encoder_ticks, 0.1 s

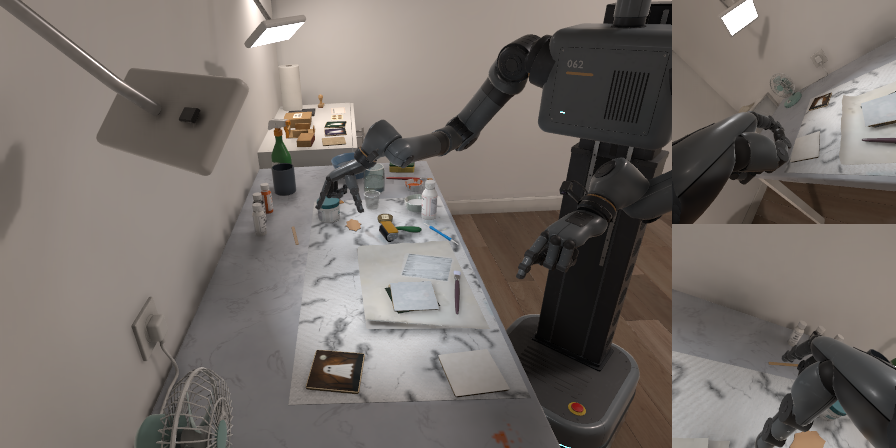R joints -10 37 3 112 5 -75 75, 494 -490 115, 22 8 -97, 47 -88 3, 71, tips 17 -14 122, 29 104 124, 6 44 75, -13 40 66. L joints 87 61 -126 130 -6 -62 127, 499 78 146, 30 -6 -95, -94 16 -31, 0, tips 35 -78 94, 30 -110 121, 6 -40 65, -13 -38 59. Torso joints 668. Camera 1271 337 661, -60 -65 -47, -71 70 -6
1932,2466,2087,3325,2106,1192,2904,71,17,-14,122,29,104,124,6,44,75,-13,40,66,3041,2743,614,3525,1981,1337,3488,0,35,-78,94,30,-110,121,6,-40,65,-13,-38,59,668

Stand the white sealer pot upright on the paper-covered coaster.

1867,2463,2165,3329,2147,1242,2882,71,17,-13,122,29,105,124,6,44,75,-13,40,67,3041,2748,614,3527,1980,1338,3485,0,35,-78,94,30,-110,120,6,-40,65,-13,-38,59,668
